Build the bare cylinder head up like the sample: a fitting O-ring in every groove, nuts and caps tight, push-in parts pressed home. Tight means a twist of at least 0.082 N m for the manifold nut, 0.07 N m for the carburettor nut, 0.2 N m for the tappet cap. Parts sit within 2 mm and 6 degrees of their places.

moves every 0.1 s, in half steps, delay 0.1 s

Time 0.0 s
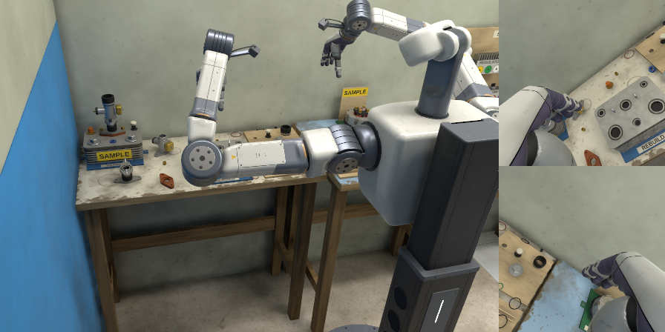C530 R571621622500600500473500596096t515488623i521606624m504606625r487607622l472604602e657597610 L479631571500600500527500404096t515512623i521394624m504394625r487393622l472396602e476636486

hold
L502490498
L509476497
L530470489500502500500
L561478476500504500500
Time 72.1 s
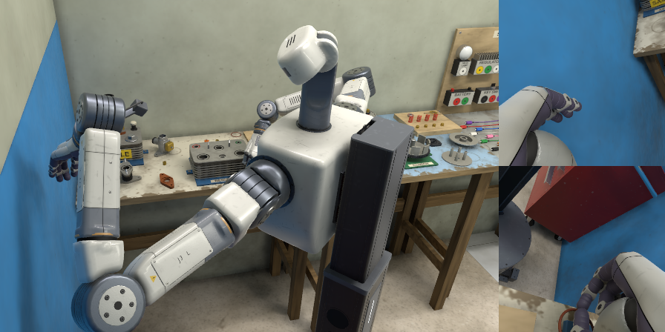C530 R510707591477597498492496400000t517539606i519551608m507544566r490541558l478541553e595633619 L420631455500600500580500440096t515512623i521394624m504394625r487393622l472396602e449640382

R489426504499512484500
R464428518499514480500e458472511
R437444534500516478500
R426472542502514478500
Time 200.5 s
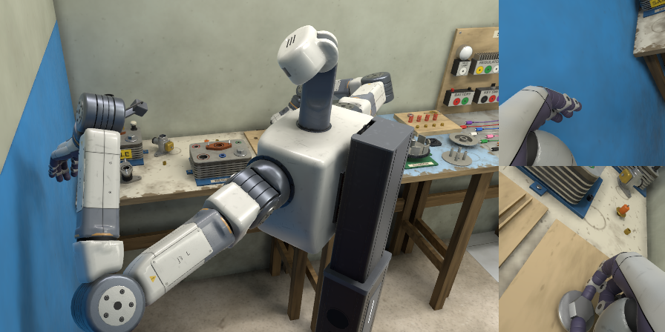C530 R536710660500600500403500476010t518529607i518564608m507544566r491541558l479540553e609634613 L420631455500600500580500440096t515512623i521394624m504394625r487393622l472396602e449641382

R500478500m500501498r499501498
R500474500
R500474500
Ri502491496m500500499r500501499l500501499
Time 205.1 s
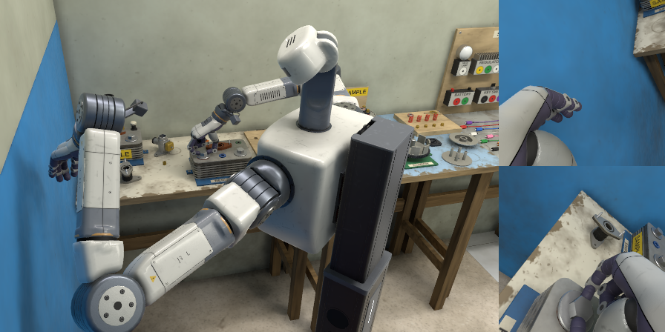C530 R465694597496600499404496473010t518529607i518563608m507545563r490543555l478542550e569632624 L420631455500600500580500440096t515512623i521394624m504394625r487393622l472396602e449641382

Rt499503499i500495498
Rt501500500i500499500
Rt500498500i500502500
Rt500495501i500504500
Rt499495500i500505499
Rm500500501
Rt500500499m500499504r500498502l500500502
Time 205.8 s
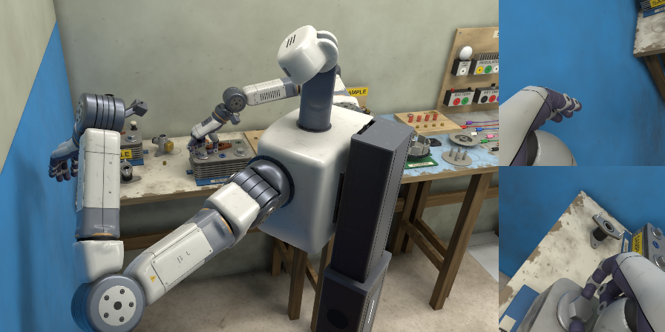C530 R465694598496600499404496473016t518525607i518567608m507545563r490543555l478542550e569632624 L420631455500600500580500440096t515512623i521394624m504394625r487393622l472396602e449641382

Ri499501500m500499507r500499504l500499503
R500500498500500498500t500501500m500499507r500498507l501498506
R500498498501500494500m500500506l500499503
R499498506503500492500m500500505
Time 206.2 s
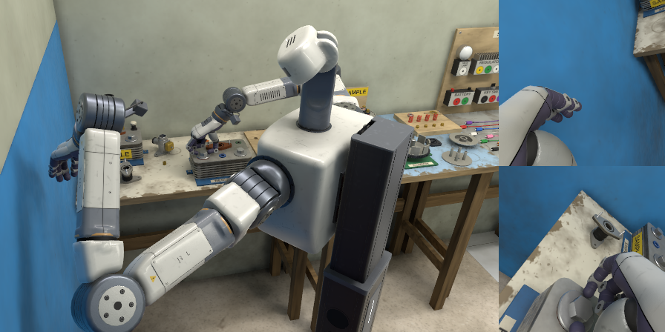C530 R465694597496600499404496473017t517524606i517569608m507543569r490541560l478540554e568632624 L420631455500600500580500440096t515512623i521394624m504394625r487393622l472396602e449641382

R495500517r500500502l500500502
R488500522r500500502
R477500514r500500502
R482500489r500500502l500500502
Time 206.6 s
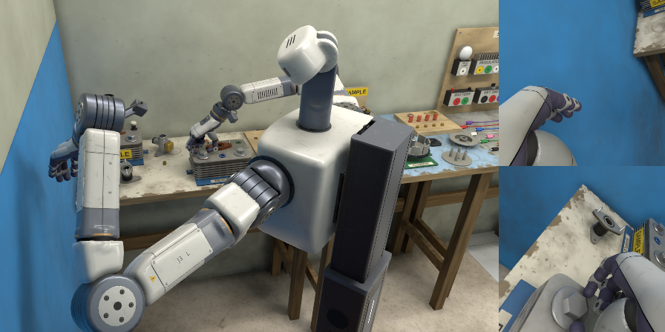C530 R464694601500600500404500473017t517524607i517570608m507543574r490540564l478540557e565632624 L420630455500600500580500440096t515512623i521394624m504394625r487393622l472396602e449641382

R498500451
R524498445r500500501l501500501
R543500463t506501499l501500501
R535500506t506502498e539494499
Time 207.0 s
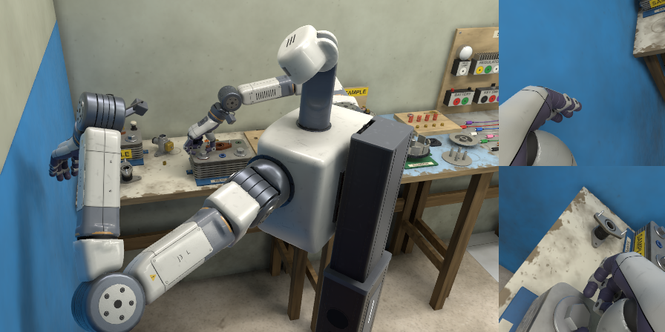C530 R464694595500600500404500473019t512523608i517570608m507543574r490540566l478540559e565632624 L420630455500600500580500440096t515512623i521394624m504394625r487393622l472396602e449641382

R510500550t501501499l500499501
R480502557
R459504536i499496499
R464504486i500497499
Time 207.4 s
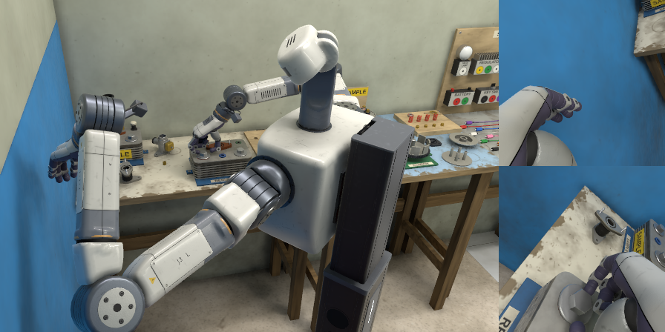C530 R467693600500600500404500473018t517525606i517572608m507543574r490540566l479539560e569631624 L420631454500600501580500440096t515512623i521394624m504394625r487393622l472396602e448641382

R489500445
R520498445
R543500463
R535500510t505502499
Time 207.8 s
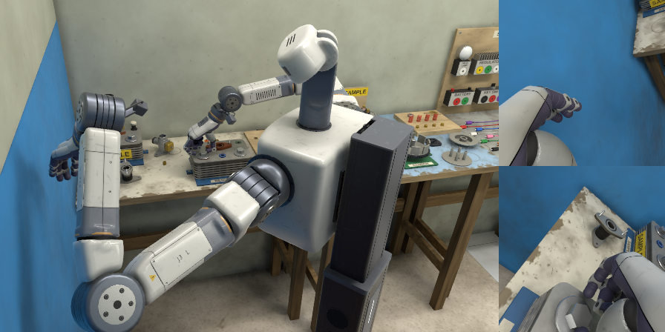C530 R465694594500600500404500473018t515523607i517569608m507543574r490540566l478539560e567631624 L420630455500600500580500440096t515512623i521394624m504394625r487393622l472396602e448641382

R509500552t501501500
R478500555e489496502
R459504536t499500500e463496502
R464502488e462496499
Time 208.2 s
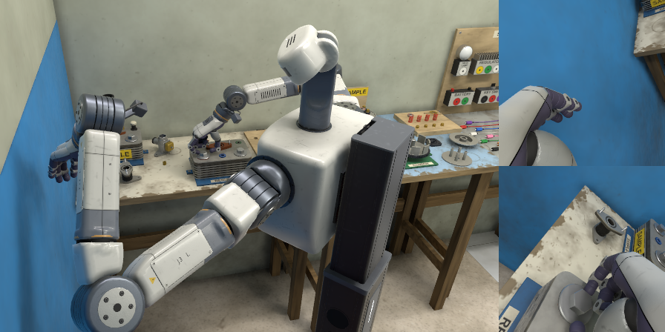C530 R466694600500600500404500473017t518525606i517571608m507543574r490540566l478539560e569631624 L420631454500600501580500440096t515512623i521394624m504394625r487393622l472396602e448641382

R489500445e478494498
R520496443
R543498463t506502500
R535498510t507503499
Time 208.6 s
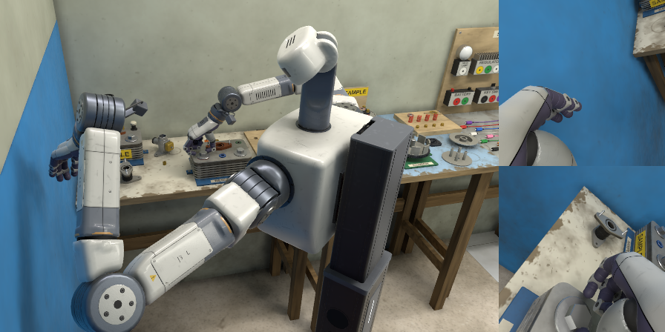C530 R465694594500600500404500473018t515523607i517569608m507543574r490540566l478539560e567630624 L420630455500600500580500440096t515512623i521394624m504394625r487393622l472396602e449640382

R511502553t502501500
R480502555
R459506536t499500500
R464504488
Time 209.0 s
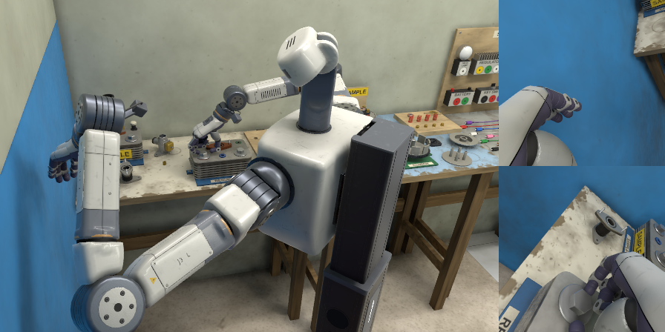C530 R466694600500600500404500473017t518525606i517571608m507543574r490540566l478539560e569631624 L420631454500600501580500440096t515512623i521394624m504394625r487393622l472396602e449640382

R489500445e480492501
R520496443e506490499
R543498463e532496501
R535500510t505503499e541502499
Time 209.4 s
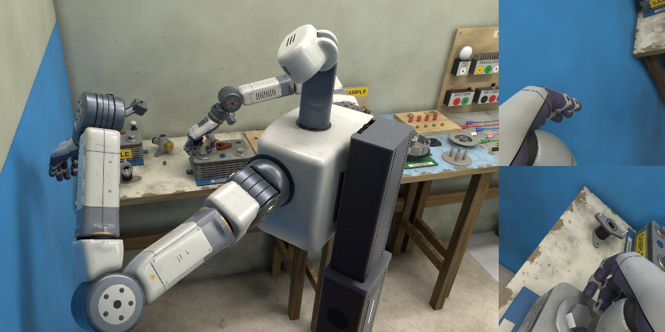C530 R465694594500600500404500473018t516523607i517569608m507543574r490540566l478539560e567630624 L420631455500600500580500440096t515512623i521394624m504394625r487393622l472396602e449641382

R509500554t501501500e522500500
R480504557e490502500
R459504536
R464504486
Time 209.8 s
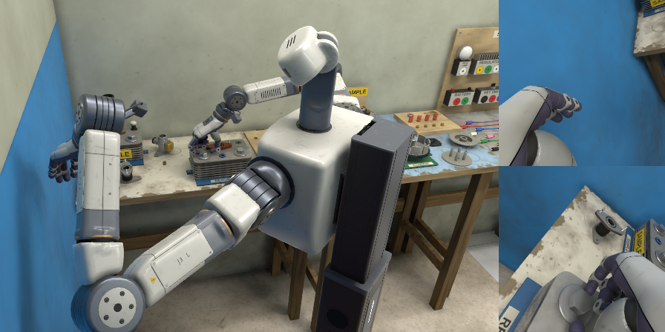C530 R466694600500600500404500473017t518525607i517571608m507543574r490540566l478539560e568631624 L420631454500600501580500440096t515512623i521394624m504394625r487393622l472396602e449641382

R489500445
R522498445
R543500463
R533500508t505502498
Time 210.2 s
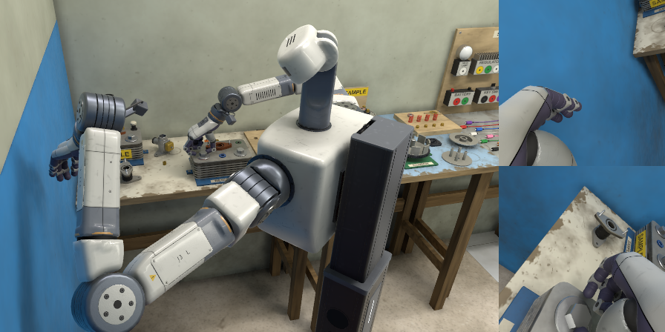C530 R465694594500600500404500473017t515524607i517569608m507543574r490540566l478539560e567631624 L420630455500600500580500440096t515512623i521394624m504394625r487393622l472396602e449641382

R509500552t501500499
R480502557e490498500
R459504536t499500500e464498500
R464502486e460496499
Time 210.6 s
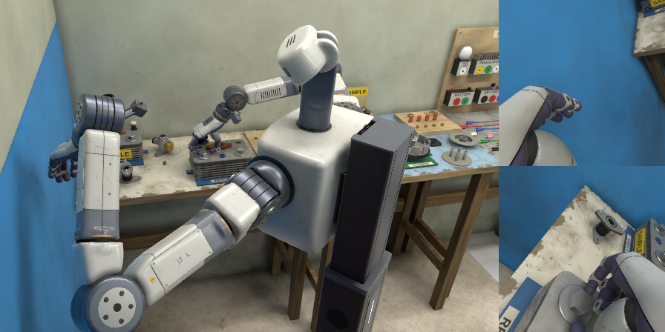C530 R466694600500600500404500473018t518524606i517571608m507543574r490540566l478539560e568631624 L420631454500600501580500440096t515512623i521394624m504394625r487393622l472396602e448641382

R489500445e476494498
R520496445
R543498463t506502500
R535498510t506503499
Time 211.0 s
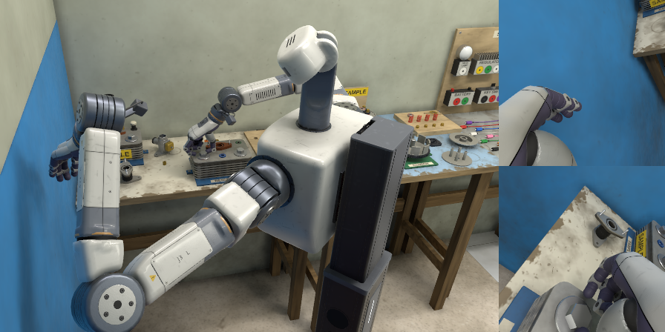C530 R464695595500600500404500473018t513523607i517569608m507543574r490540566l478539560e565630624 L420631455500600500580500440096t515512623i521394624m504394625r487393622l472396602e449641382

R511502553t502501500
R480502557t499500500
R459504536
R464502488
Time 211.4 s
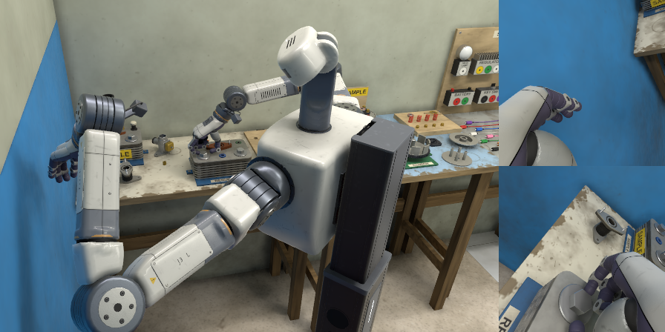C530 R467694600500600500404500473017t518525606i517571608m507543574r490540566l478539560e568631624 L420631454500600501580500440096t515512623i521394624m504394625r487393622l472396602e449640382

R489500445e478492500
R520498443e506490499
R543500463t506501499e534496502
R533500508t506502498e538500501 Le498502502
